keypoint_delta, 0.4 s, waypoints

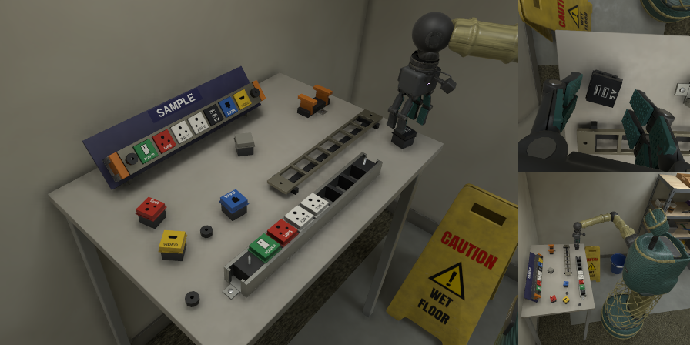R 392 600 914, 0 100 -1, -84 0 -55, 66. Base. Camera 1523, 1 65 76, 100 -2 0

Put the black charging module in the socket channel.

R504521499499500499499500499 B500500500
